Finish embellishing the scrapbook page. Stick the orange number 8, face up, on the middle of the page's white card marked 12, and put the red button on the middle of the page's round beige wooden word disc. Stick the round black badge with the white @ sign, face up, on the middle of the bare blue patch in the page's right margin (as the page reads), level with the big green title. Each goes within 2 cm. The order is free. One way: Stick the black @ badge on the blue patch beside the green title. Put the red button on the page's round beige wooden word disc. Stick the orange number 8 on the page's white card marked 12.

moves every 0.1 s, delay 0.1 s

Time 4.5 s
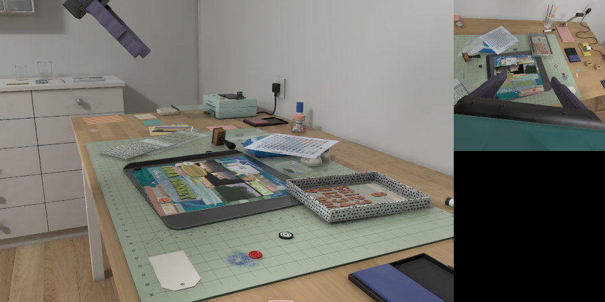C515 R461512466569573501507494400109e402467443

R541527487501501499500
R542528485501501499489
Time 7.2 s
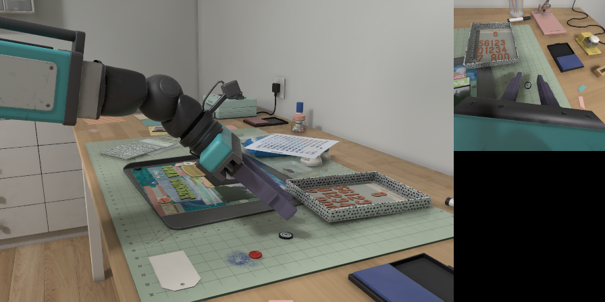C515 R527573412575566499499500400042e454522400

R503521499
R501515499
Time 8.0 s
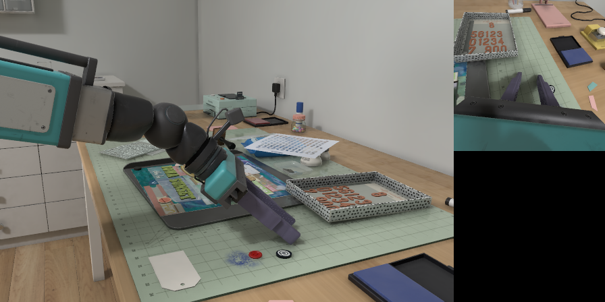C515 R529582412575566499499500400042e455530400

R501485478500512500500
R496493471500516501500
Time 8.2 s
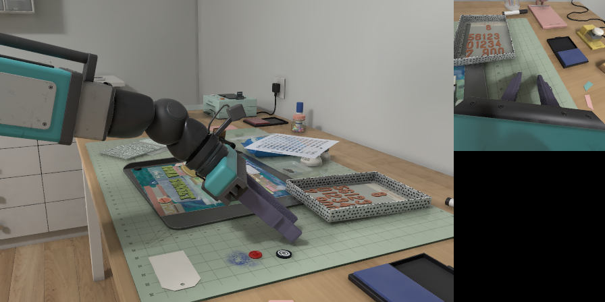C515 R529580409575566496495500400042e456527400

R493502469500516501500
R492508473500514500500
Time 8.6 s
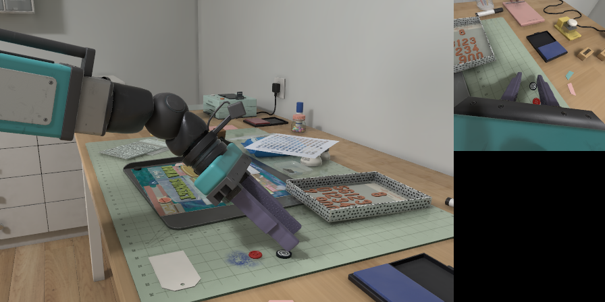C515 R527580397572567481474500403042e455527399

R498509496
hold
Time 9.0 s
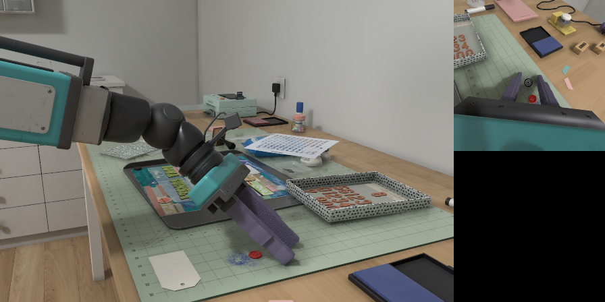C515 R526582395572566478470500404042e455529398

hold
R500501500500500501495
R499500500500500501475
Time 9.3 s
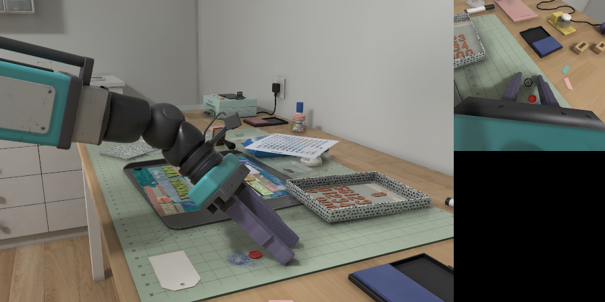C515 R525582395572566478470500405042e455530398

hold
hold
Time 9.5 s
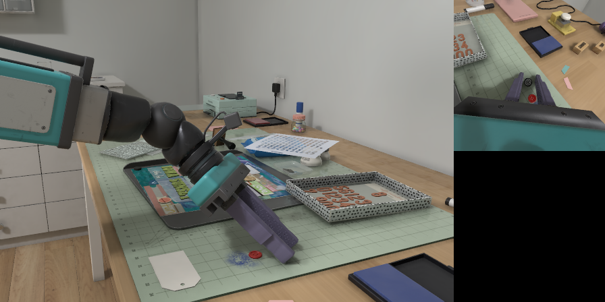C515 R525582395571567478470500405023e455529398

hold
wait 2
R501493501
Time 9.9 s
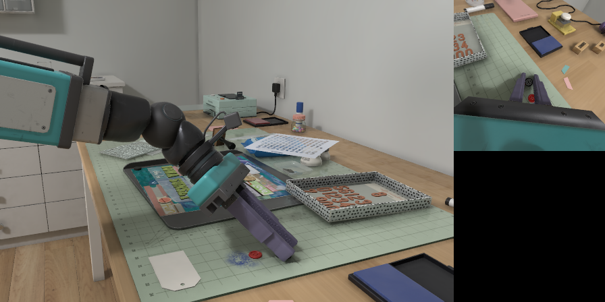C515 R525582395571567478470500405021e455529398

R501486501
R500479500
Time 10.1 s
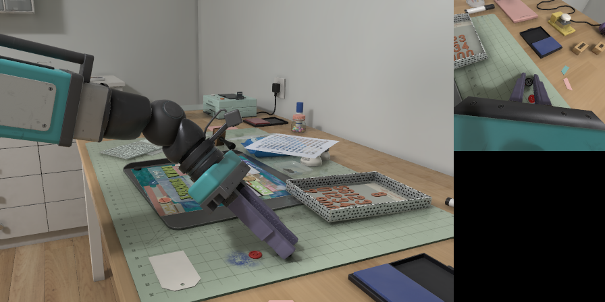C515 R525581395571567478470500405021e455528398

R499477499
R500484499
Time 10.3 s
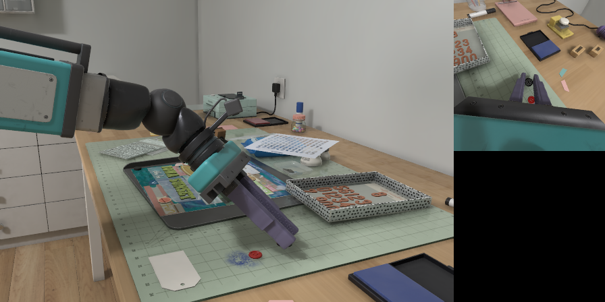C515 R525576395571567478470500404021e455525398

R500494500
hold
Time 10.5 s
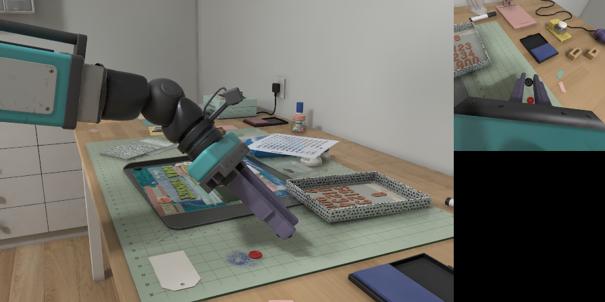C515 R525573395571567478470500404021e454522398

hold
R496494511500500500505
R491488523
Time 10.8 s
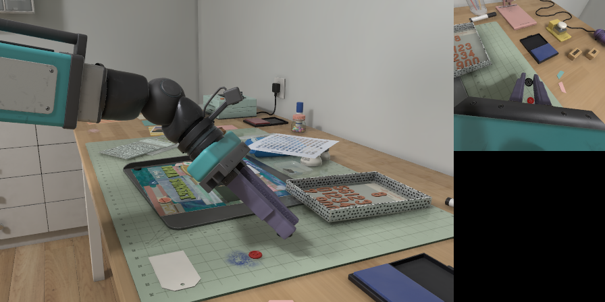C515 R525573395571567478470500404021e454522398

R483489535500499500500
R476495543
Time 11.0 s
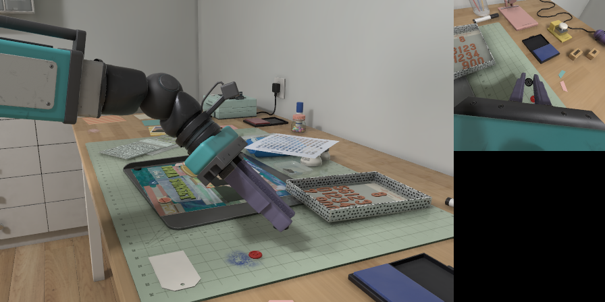C515 R523571400571567478470500404021e453520402

R471498546500499500500
R469499546500498500500
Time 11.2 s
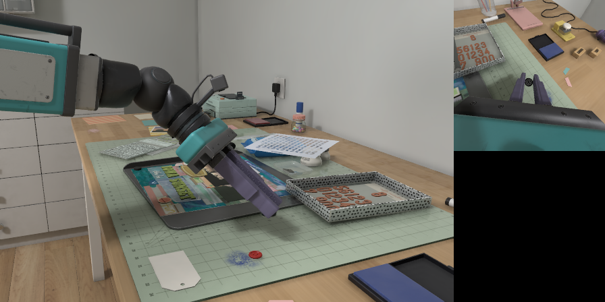C515 R519570408571567478471500404021e449519409

R467500544
R465501543501498501500
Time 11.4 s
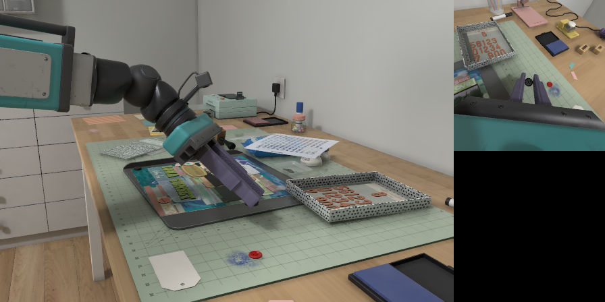C515 R512569418572566479472500404021e443519416

R463502541
R462504538
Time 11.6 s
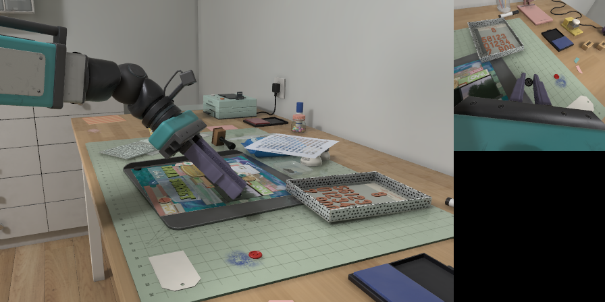C515 R505569427572567480473500404021e437519423

R463513532500499501500
R467521524500498501500
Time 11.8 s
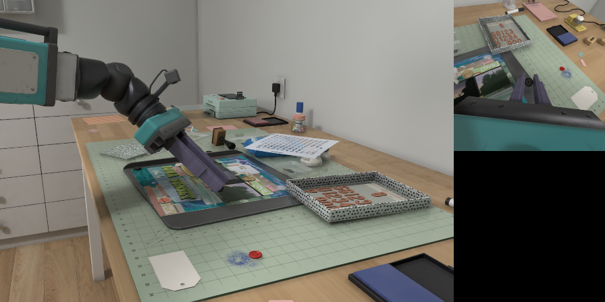C515 R497570435572567480474500404021e431519430

R478524513
R488521504
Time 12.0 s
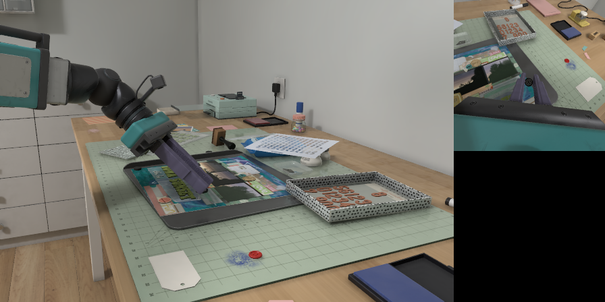C515 R490574441572567481475500403021e425522434

R496514500
R499507500500500500510
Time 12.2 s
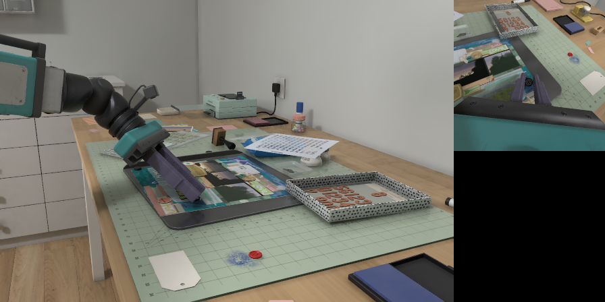C515 R487579442572567481475500403021e423526435

R500502500500500500506
hold
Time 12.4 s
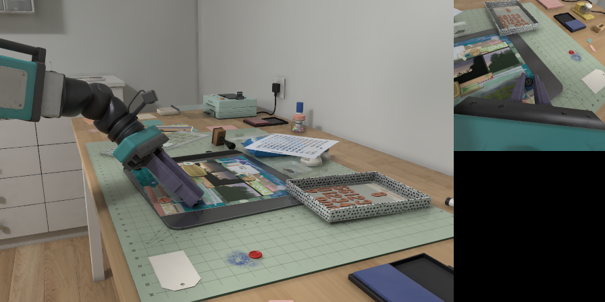C515 R487581442572567482475500403021e423527435

R500500499
hold
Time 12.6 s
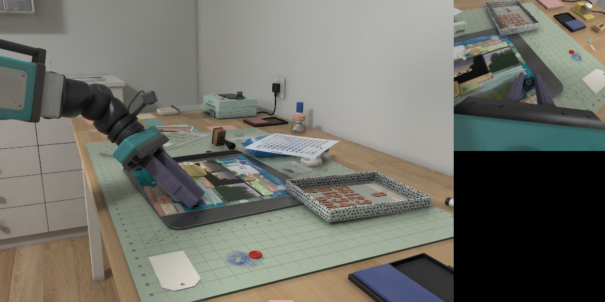C515 R486581442572567482475500403031e423527435

hold
hold
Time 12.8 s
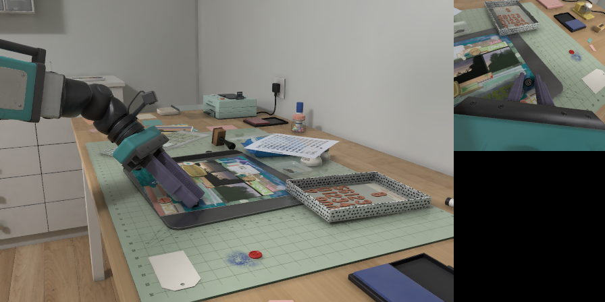C515 R486581442572567482475500403027e423527434

hold
R499494500
R498489501500500500473
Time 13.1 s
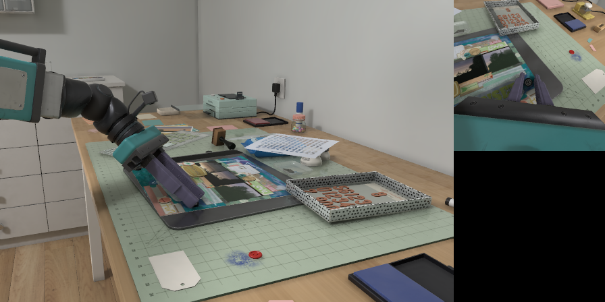C515 R486581442572567482475500403027e423527434

R498491501
hold
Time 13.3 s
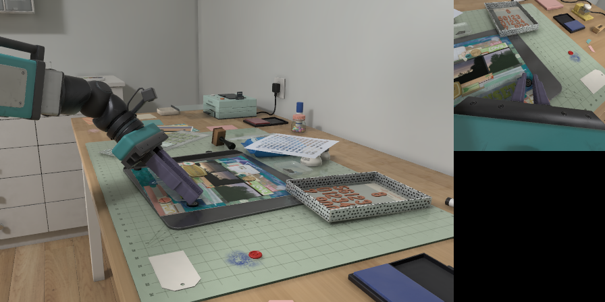C515 R486579442572567482475500403006e422526434

hold
hold
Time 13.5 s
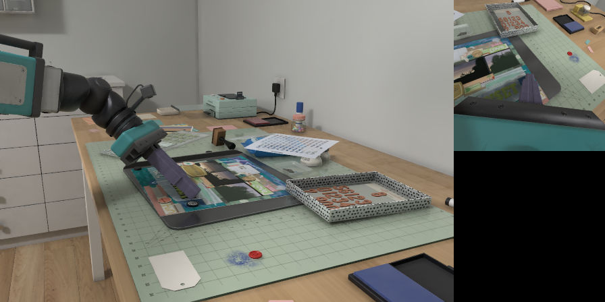C515 R486578442572567482475500403000e422525435

R500504500
R500508500
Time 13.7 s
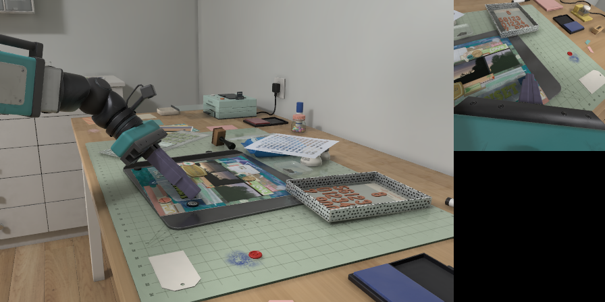C515 R486578442572567482475500403000e422525435

R500508500
R500506500
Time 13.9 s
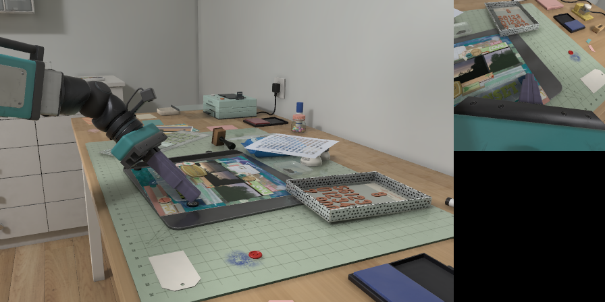C515 R486580442572567482475500403000e422526435

hold
hold
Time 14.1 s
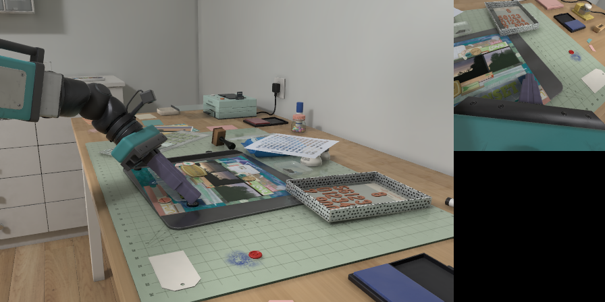C515 R486580442572567482476500403000e422527435

R504491499
R509480497500502501540
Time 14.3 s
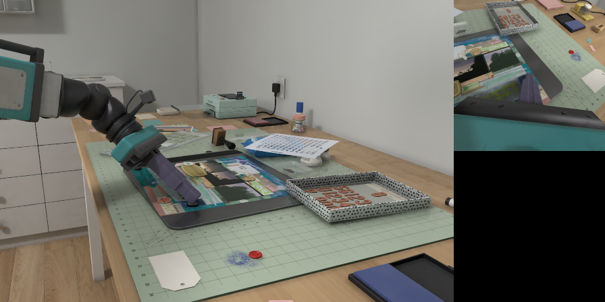C515 R486580442572567482476500403000e422527435

R518474487500504500500
R526477476500505500500
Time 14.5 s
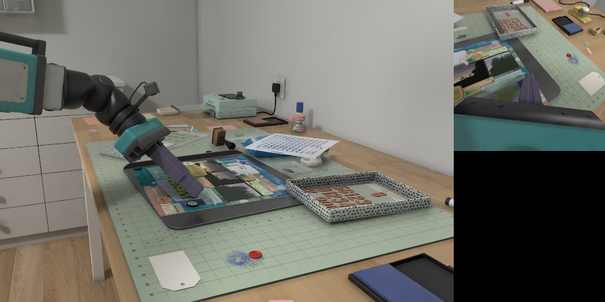C515 R488575441571567481474500403000e424524435

R530484465500507500500
R530493460500508499500
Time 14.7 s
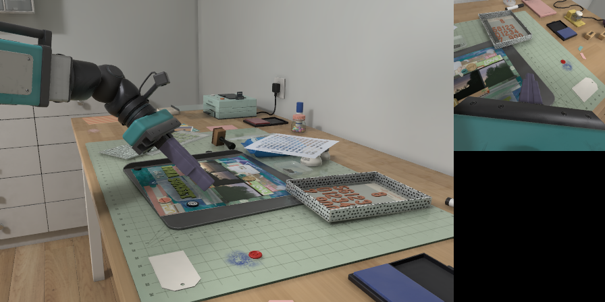C515 R494571435570567478470500405006e428520432

R529497458500508499500
R528499456500508499500
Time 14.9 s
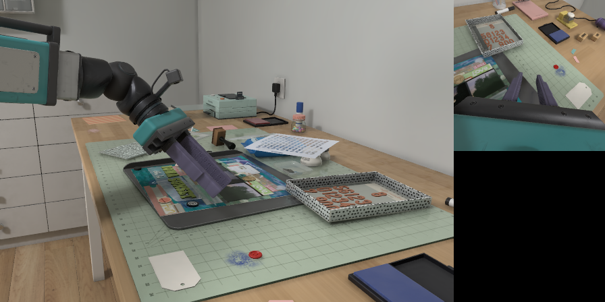C515 R500570426569567474464500407040e434518428

R526500455499508499500
R523502455499508499500
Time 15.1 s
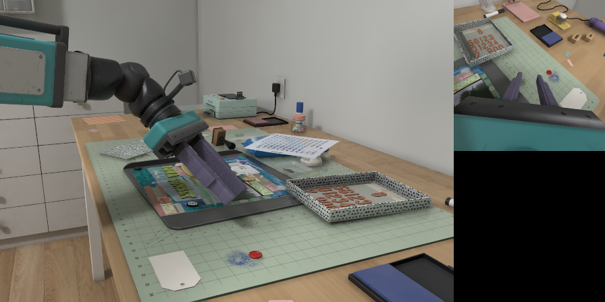C515 R506569417568567470459500409040e440518423

R520508455500507500500
R517514457500507500500
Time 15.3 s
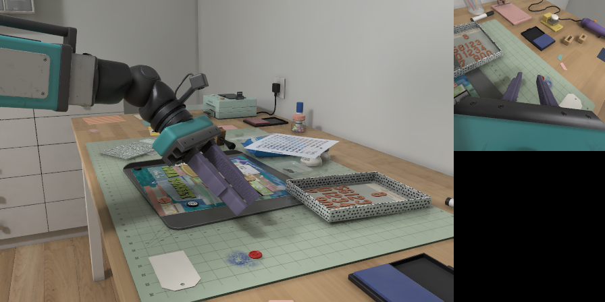C515 R511570408566567466454500411040e445519417

R510521466499505499500
R504525477499503499500
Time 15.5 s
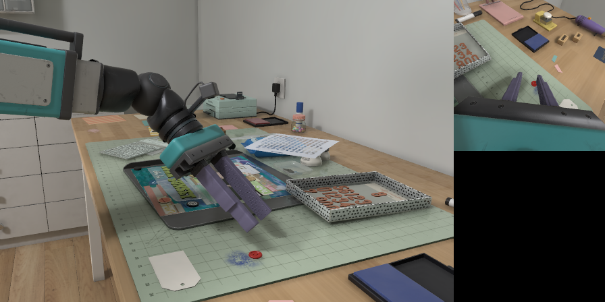C515 R514574399565567463450500413040e449521411

R500522487500502500500
R498515494
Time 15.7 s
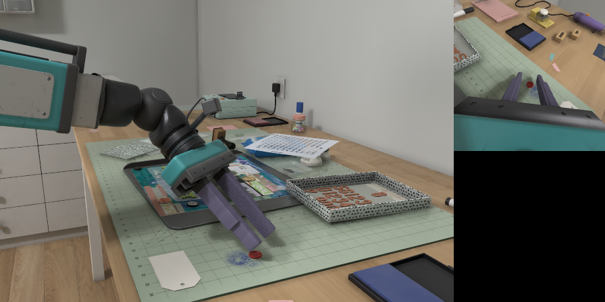C515 R514579395564566461449500414040e450526408

R498508498
R499503500
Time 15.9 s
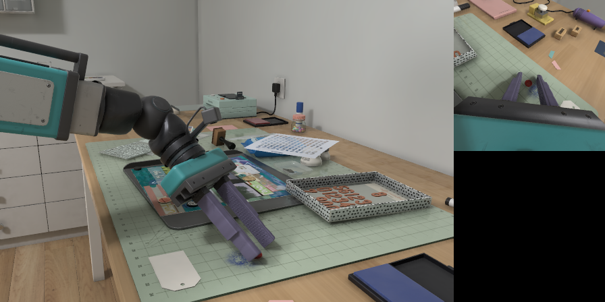C515 R514582394564566461448500415040e450528407

hold
R500500500
hold
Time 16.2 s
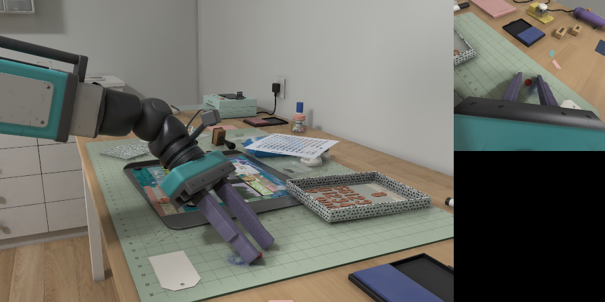C515 R514582394564566461448500415040e450529407

hold
R500500500500500500476
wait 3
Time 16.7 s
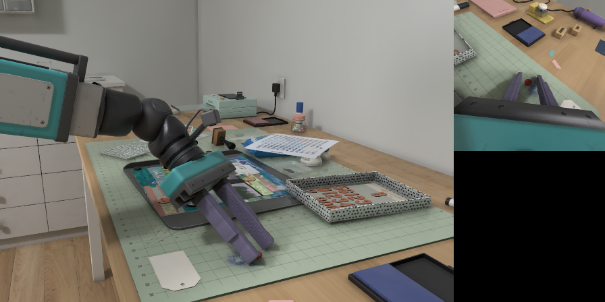C515 R514582394564566461448500415032e449529407

hold
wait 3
R501494500
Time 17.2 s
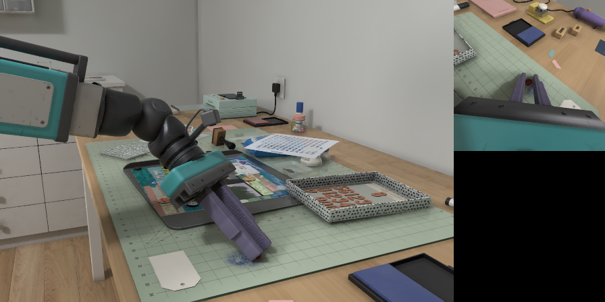C515 R514582394564566461448500415020e449529407

R501486500
R500479500
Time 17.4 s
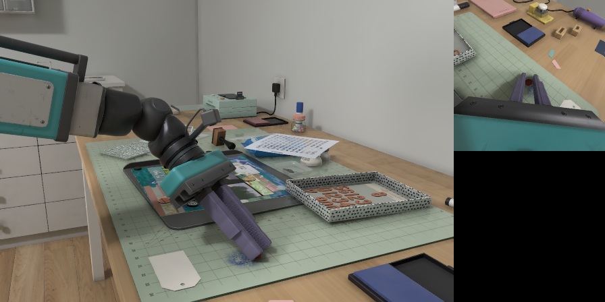C515 R514582394564566461448500415020e450529407

R499477500
R500484500
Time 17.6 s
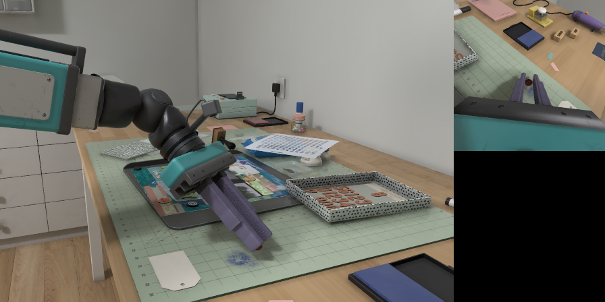C515 R514577394564567461448500415020e449525407

hold
hold
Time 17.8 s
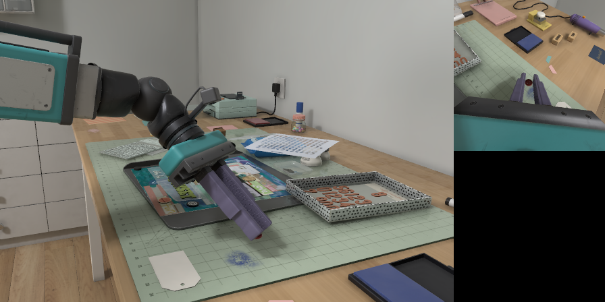C515 R514573394564567461448500415020e449522407

hold
hold
R504494511500497499505
